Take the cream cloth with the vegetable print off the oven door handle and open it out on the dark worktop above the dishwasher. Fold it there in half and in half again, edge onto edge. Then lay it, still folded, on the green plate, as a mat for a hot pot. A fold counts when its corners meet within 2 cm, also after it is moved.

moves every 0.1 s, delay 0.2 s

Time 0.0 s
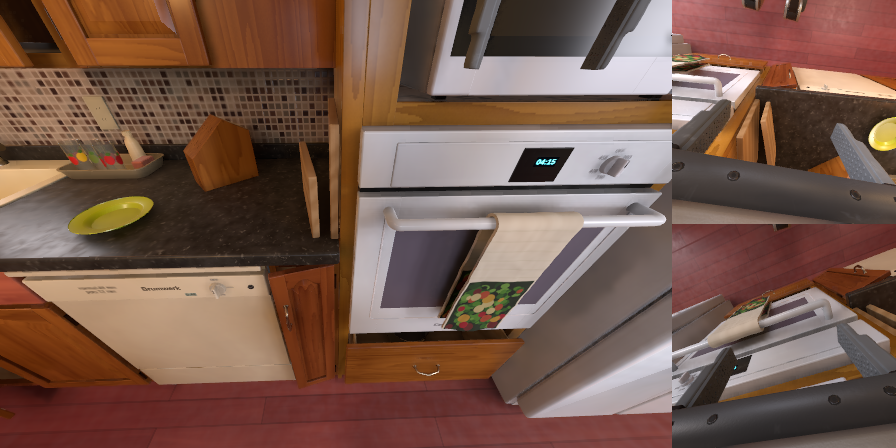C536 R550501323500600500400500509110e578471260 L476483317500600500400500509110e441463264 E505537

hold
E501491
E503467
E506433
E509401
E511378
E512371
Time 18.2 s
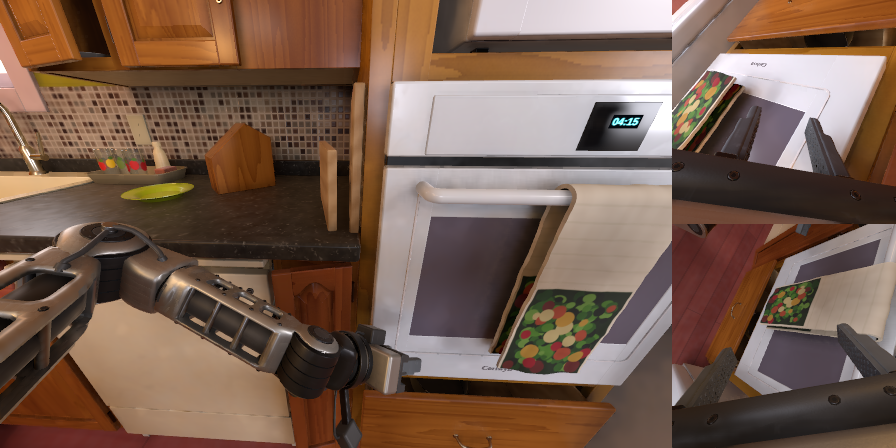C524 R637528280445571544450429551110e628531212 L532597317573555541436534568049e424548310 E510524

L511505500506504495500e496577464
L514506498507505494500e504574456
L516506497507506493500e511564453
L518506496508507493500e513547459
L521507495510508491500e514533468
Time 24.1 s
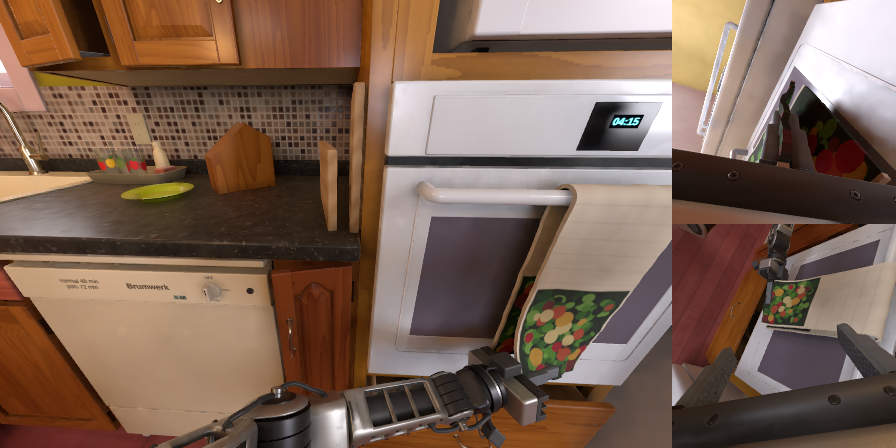C524 R637528280445571544450429551110e628531213 L599601318597494522481528594003e478586284 E510524

L489487490480504486500
L489488492480505486500
L490489494480506486500
L490490494480506487500
L489490494480506487500
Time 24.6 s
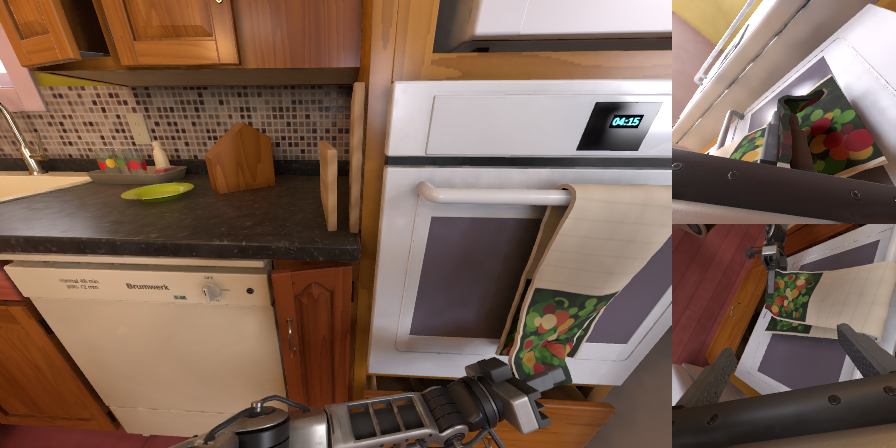C524 R637528280445571544450429551110e628531213 L593595313595477521498562579003e473590283 E510524

L489490495480506487500
L490490495480506487500
L490490496481505487500
L490491496483505488500
L491493497485504490500
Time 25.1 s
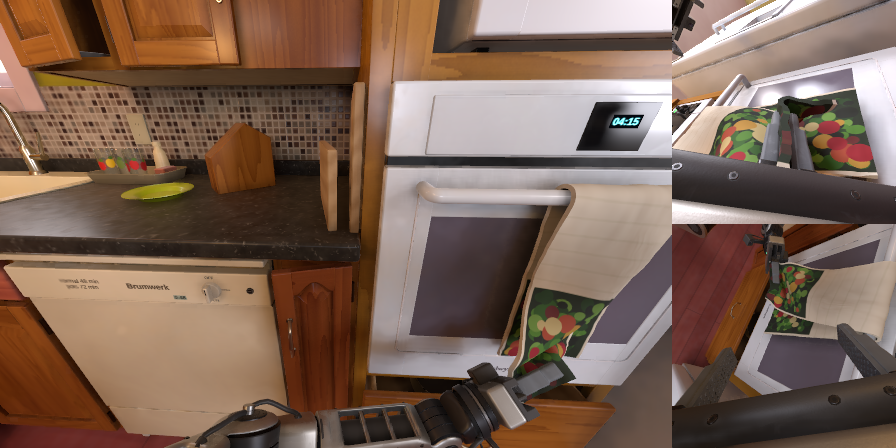C524 R637528280445571544450429551110e628531213 L588589310590462522523583550003e470593282 E510524

L494495498489503493500
L497496499493502495500
L499498499
hold
hold
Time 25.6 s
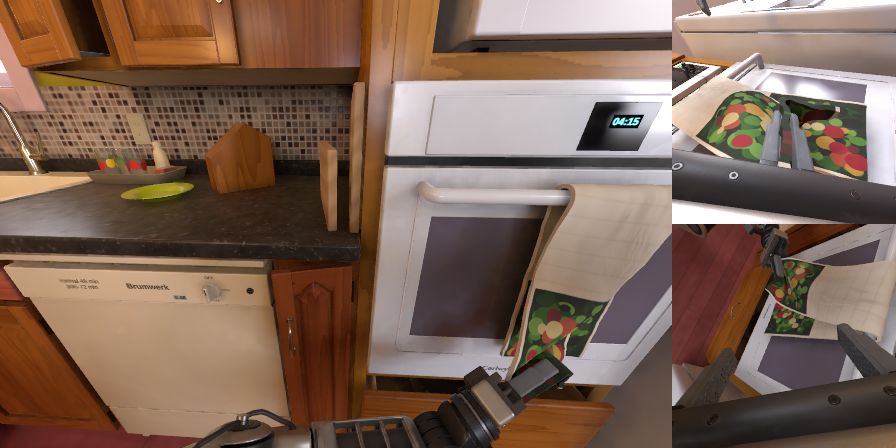C524 R637528280445571544450429551110e628531213 L584586308585454526538588530003e468594281 E510524

hold
R500499500 L500499500
R500496500e500496500 L500496500e500496500
R500491500e500491500 L499491500e500491499
R500486500e500486500 L499486500e500486499
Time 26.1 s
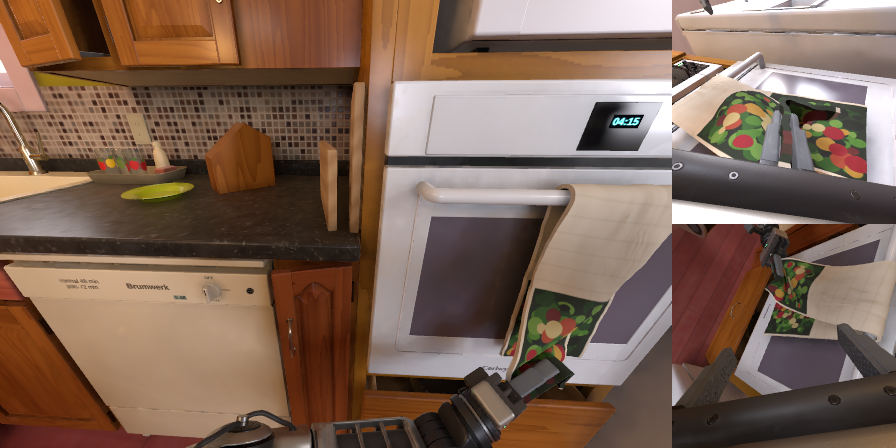C524 R637528280445571544450429551110e628530213 L584586308585454526538587530003e468594281 E510524

R500483500e500483500 L500483500499500500500e500482500
R500478500e500479501 L500478500e500480501
R500474500e500476502 L500474499e499479501
R500475500e500476501 L500475500e499479501
R500479500e500479500 L500478500e500479500
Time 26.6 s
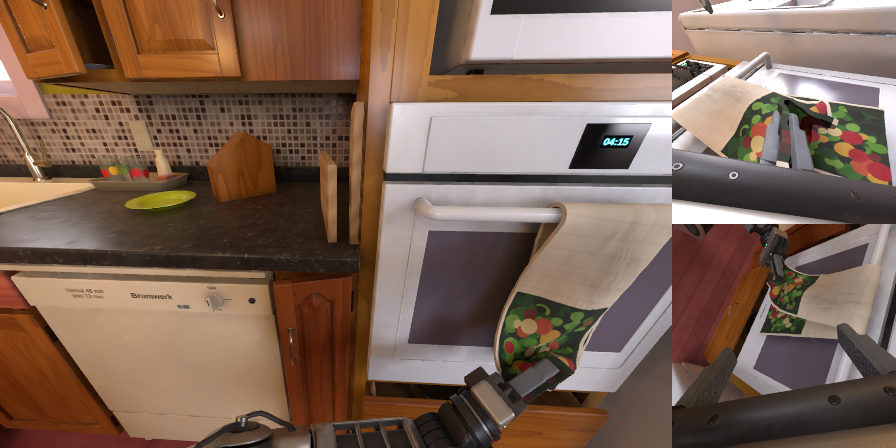C524 R637527281445571544450429551110e628529213 L584585308585454526538588530003e468593281 E510524

R500479500e500479500 L500479500e500479500
R500479500e500478500 L500478500e500479500
R500479500e500479500 L500480500e501479500
R500480500e500480500 L500480500e500479500
R500481500e500480499 L500480500e500479500
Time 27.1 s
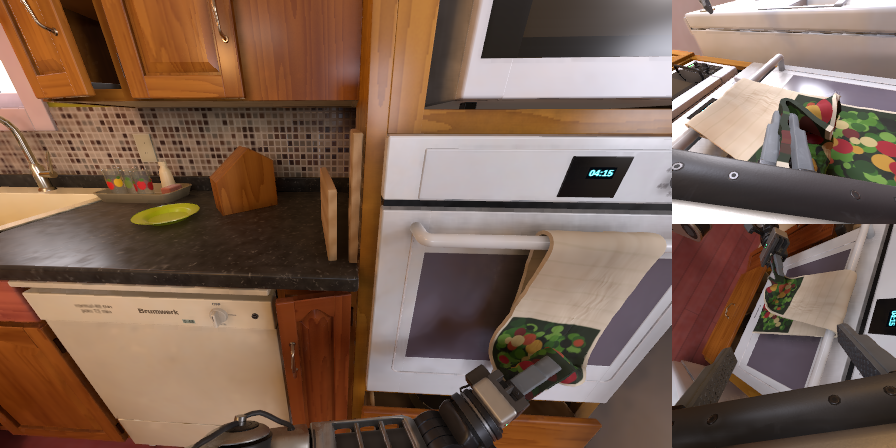C524 R637526281445571544450429551110e628529213 L584584308585454526538588530003e468593281 E510524

R500479500e500479500 L500479500e500479500
R500478500e500479500 L500479500e500479500
R500480500e500480500 L500479500e500479500
R500480500e500480500 L500479500e500479500
R500479500e500479500 L500479500e500479500
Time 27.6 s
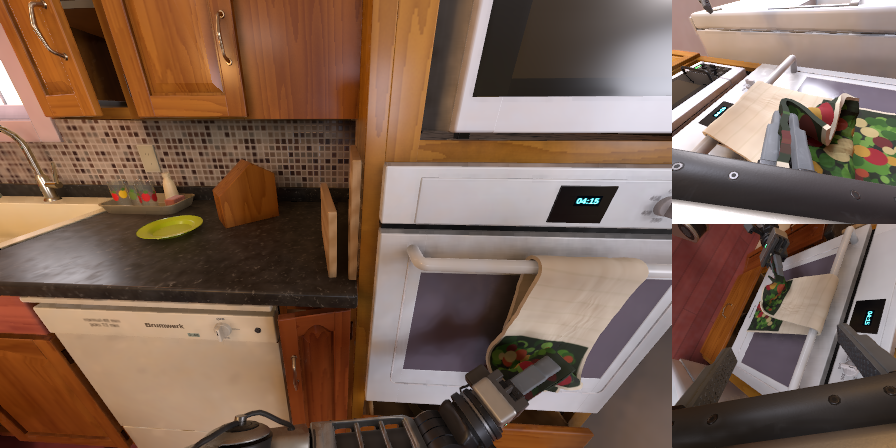C524 R637526280445571544450429551110e628529213 L584584308585455526538588530003e468593281 E510524

R500478500e500479500 L500479500e500479500
R500479500e500479500 L500479500e500479500
R500481500e500480499 L500480500e500479500
R500480500e500480499 L500480500e500479500
R500479500e500479500 L500479500e500479500
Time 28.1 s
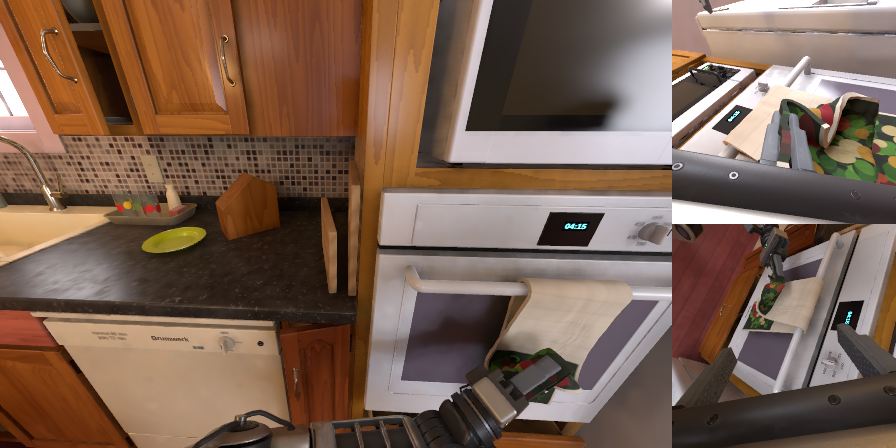C524 R637526280445571544450430551110e628529213 L584584308585455526538588530003e468593281 E510524

R500479500e500479500 L500479500e500479500
R500479500e500479500 L500479500e500479500
R500481500e500481499 L500481499e500479500
R500485500e500483498 L500485499e501479499
R500490500e500488498 L500490500e502484499
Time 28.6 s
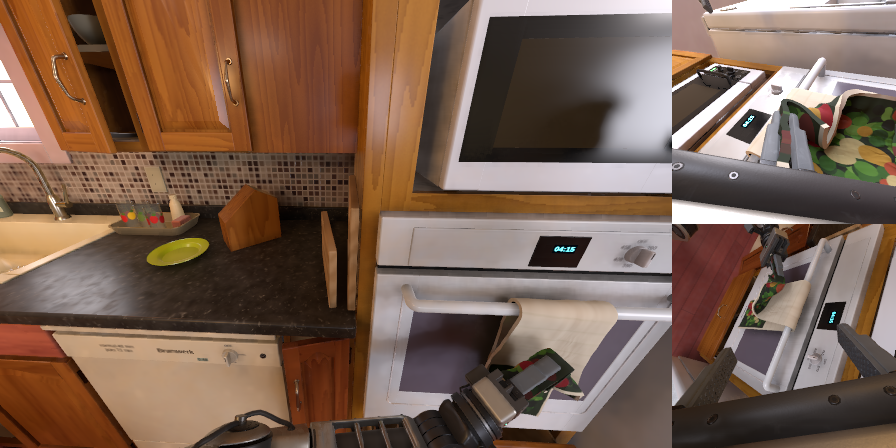C524 R637526280445571544450429551110e628529213 L584584308585455526538588530003e468593281 E510524

R500495500 L500495500e501492500
Le500499500
hold
hold
hold
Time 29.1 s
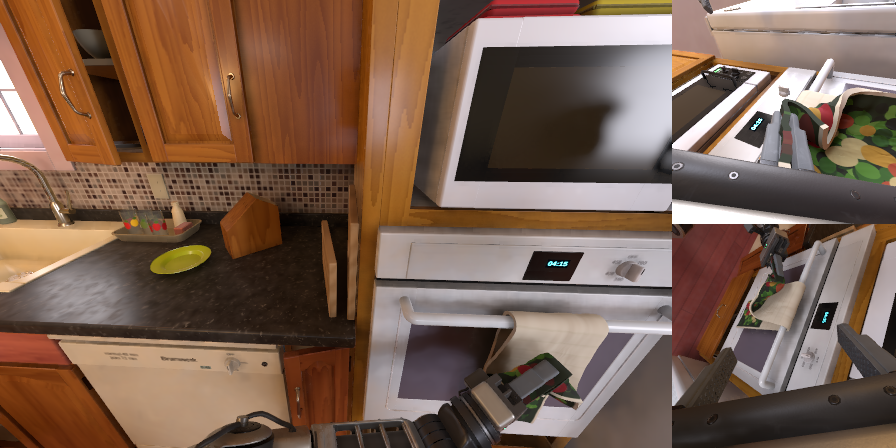C524 R637528280445571544450430551110e628531213 L584586308585454526538588530003e468594281 E510524

L497495501497501498500
L494490502494502496500
L491483504490504494500
L487477505486505492500
L483470506483506490500
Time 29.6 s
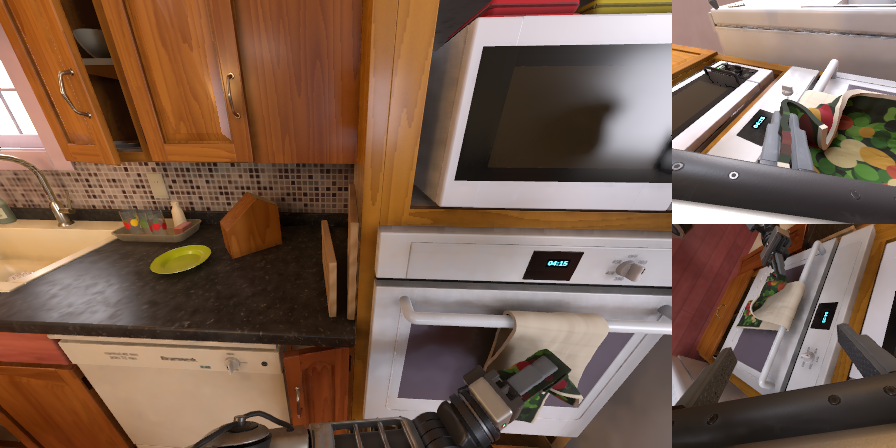C524 R637528280445571544450429551110e628531213 L582583309584453527542588524003e466595281 E510524

L480466507481506489500
L479464508479507488500
L479464507479507488500
L480464507479506488500
L480464508479506488500
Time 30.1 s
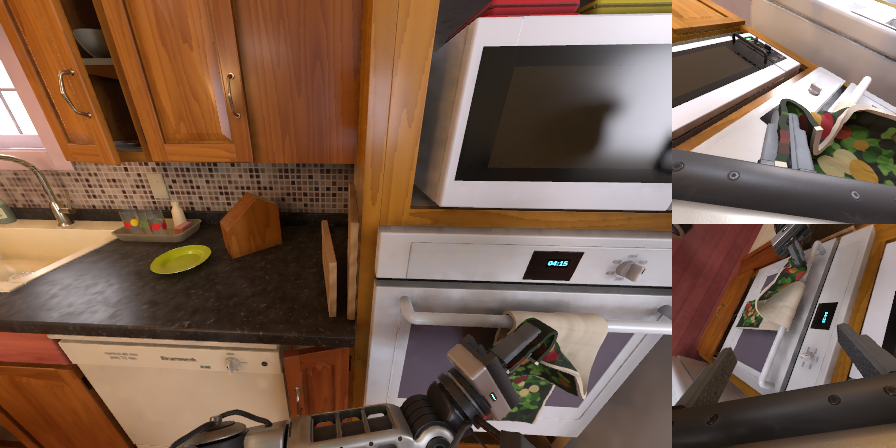C524 R637528280445571544450429551110e628531213 L573567313578448535559580488003e458597281 E510524

L481466508481505490500
L482468508483504492500
L484472507486503494500e517515462
L487477504490501496500
L490482503493501497500
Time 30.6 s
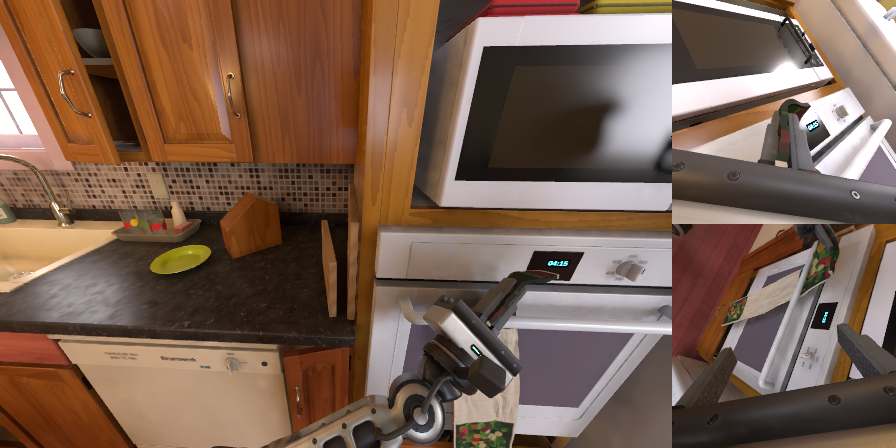C524 R637528280445571544450429551110e628531213 L562548317573449546569559457003e460605267 E510524

L492484504494501498500
L492485504493501499500
L493486503493501499500e488485530
L489480505490501498500e489481532
L481467509485501497500
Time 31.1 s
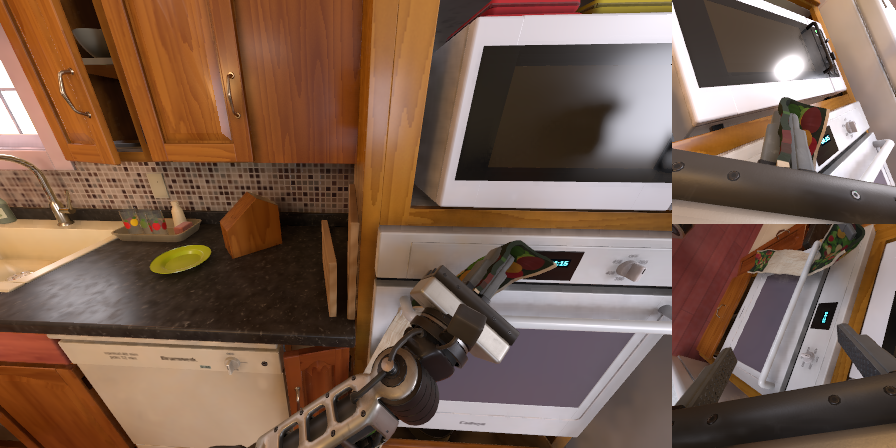C524 R637528280445571544450429551110e628531213 L557539319571453552570550449003e456600278 E510524

L477457510481502496500
L477454510480502496500
L479453508482501497500
L482451506485500497500e516466524
L487450502487499497500e525465519
